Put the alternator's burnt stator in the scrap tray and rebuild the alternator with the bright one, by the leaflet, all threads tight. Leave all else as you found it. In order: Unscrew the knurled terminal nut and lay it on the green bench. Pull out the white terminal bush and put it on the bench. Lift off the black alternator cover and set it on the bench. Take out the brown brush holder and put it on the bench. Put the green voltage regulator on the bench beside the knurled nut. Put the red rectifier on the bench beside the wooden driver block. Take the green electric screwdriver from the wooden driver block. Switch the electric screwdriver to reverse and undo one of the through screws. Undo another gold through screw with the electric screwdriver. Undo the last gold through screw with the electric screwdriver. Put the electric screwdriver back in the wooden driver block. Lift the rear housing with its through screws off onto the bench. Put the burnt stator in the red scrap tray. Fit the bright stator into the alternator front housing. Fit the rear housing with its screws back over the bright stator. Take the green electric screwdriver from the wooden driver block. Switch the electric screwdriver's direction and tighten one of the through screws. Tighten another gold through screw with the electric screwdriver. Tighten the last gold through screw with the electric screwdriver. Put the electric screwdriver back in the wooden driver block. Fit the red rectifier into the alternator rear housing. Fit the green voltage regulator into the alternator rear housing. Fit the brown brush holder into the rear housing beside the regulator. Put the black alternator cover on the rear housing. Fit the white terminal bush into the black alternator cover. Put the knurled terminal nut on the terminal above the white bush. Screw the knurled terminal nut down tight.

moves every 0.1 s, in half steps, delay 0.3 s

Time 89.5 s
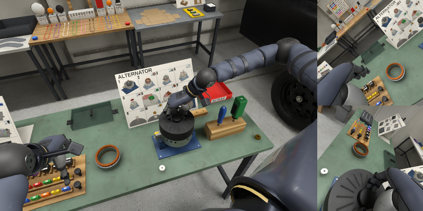C545 R512652381500600501400500498037t515520625i524572626m506572625r490540566l479539560e613591403 L428620314500600500525500403096t515512623i521394624m504394625r487393622l472396602e450582213

Rt500508500
Rt501513497i499493498m500494498l500500499
Rt503526492i498486497m499488496r500500497l501500498
Rt504537486i498480495m499483494l501500497
Rt504536486i498480495r500500497
Ri497480494m500484494r500500497l501500497
Rt504536486r500500497
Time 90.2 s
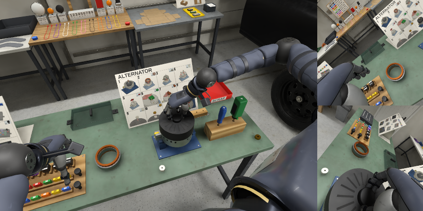C545 R513652380500600501400500498032t514524625i524572625m506571625r490540564l479539558e613590403 L428620314500600500525500403096t515512623i521394624m504394625r487393622l472396602e450582213

Rr500500497l501501498
R500506500r500500497l500500498
R500492500
R500474500r500501498l500500498
R498450501
R500434500
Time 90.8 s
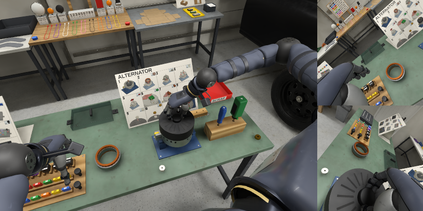C545 R513652380500600501400500498032t514525625i524572625m506571625r491540559l479539554e613590403 L428620314500600500525500403096t515512623i521394624m504394625r487393622l472396602e450582213

R502428499r499501499l500501499
R500428500e501460502
R490428495e492456500
R480430487r500501499l500501499
R458464470
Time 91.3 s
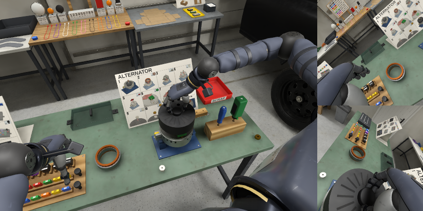C545 R513637381500600501400500498032t514525625i524572625m506571625r490541557l479540552e614582403 L428620314500600500525500403096t515512623i521394624m504394625r487393622l472396602e450581213

R434510452
R421540444r500502499l500501500
R417544445e403516482
R419544444500500500500
R421542444
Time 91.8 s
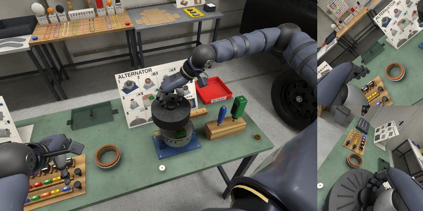C545 R502629373500600500400501498032t514525625i524572625m506571625r490542556l478541551e598579402 L429620314500600500525500403096t515512623i521394624m504394625r487393622l472396602e450582213

R426546444
R426550446
R434564452e428534458
R443576460
R461590474
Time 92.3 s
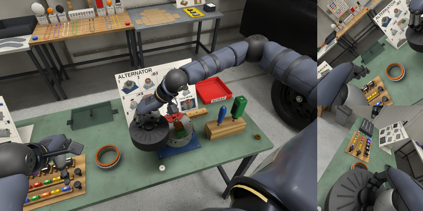C545 R480642358501600500400501498032t514525625i524572625m506571625r490543556l478542551e573586393 L428620314500600500525500403096t515512623i521394624m504394625r487393622l472396602e450582213

R479600483
R492604494
R500602500e496556478
R502586501
R502568499
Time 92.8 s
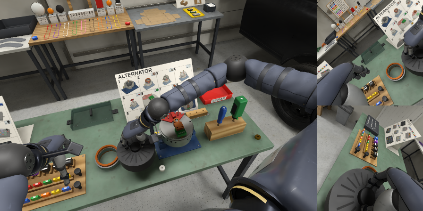C545 R468665350501600500400501498032t514525625i524572625m506571625r490543556l478542551e563601384 L428620314500600500525500403096t515512623i521394624m504394625r487393622l472396602e450582213

R502548499e506544486
R502532499e509538489
R502518501e507522494
hold
hold
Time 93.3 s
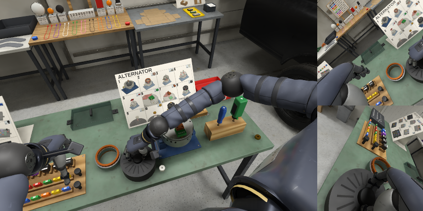C545 R468683350501600500400501498032t514525625i524572625m506571625r490543556l478542551e563611380 L428621314500600500525500403096t515512623i521394624m504394625r487393622l472396602e450582213

hold
Rt503523493i499488497m500490497
Rt500504500i500498500m500498500
Rt500499500i500501500m500501500
Rt500498500i499503500m500503500
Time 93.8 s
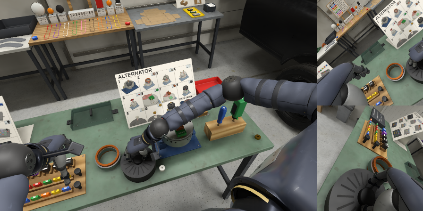C545 R468685350500600500400500498033t514524625i524573625m506571625r490543556l478542551e564613379 L428620314500600500525500403096t515512623i521394624m504394625r487393622l472396602e450582213

Rt500497500i499503500m500504500
Rt500492500i500506500m500506500r500499501l500499501
Rt501485499i500513500m500510500r500499502l500500503
Rt501484499i500514500m500507500r500498506l500499504
Rt502487499i500513499r500499504l501497504
Rt501498500i500509499r500498506l501498505
Rt500504501m501502501r500499505l500500503
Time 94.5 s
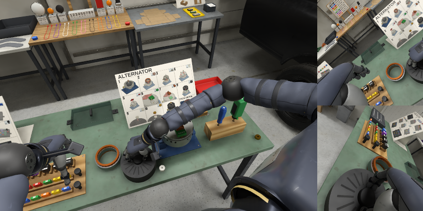C545 R468685350500600500400500498052t514514624i524581625m506580625r490542557l478541553e564613379 L428620314500600500525500403096t515512623i521394624m504394625r487393622l472396602e450582213

Ri500495501l500500503
R502498501i500492501r500500502
R500482500m500501501
R502458501i500495500
R510430505t501511499i500495500m500493499r500500499l501500499
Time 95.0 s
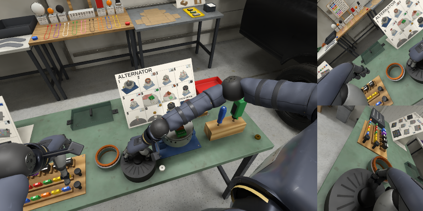C545 R468685350500600501400500498061t515509625i524589625m506582625r490540565l478539559e564613379 L428620314500600500525500403096t515512623i521394624m504394625r487393622l472396602e450582213

R525418516500496500500t500500499i500499500m500500499r500500501l501500500
R554426528498490499500t500498500i500499500m500501500e546448551
R576440540498486499500i500501500r500500501l500500501
R584446545500486500500
R586448546500486500500
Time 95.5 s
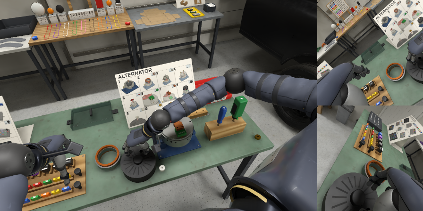C545 R472669352500600500400500496051t515515624i524582625m506580625r490540566l479539559e570603388 L428620314500600500525500403096t515512623i521394624m504394625r487393622l472396602e450582213

R586448546498486499500
R584448545498486499500e591458534
R584448545499486498500e589456526
R584456545499486498500e589464518
R579476542499486498500
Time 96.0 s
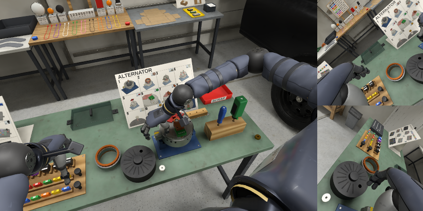C545 R495655364500600500401500483056t515511625i524582625m506582626r490540566l479539560e594593400 L428620314500600500525500403096t515512623i521394624m504394625r487393622l472396602e450582213

R561504532498488499500
R532536518
R509550504
R500546500
R498532501
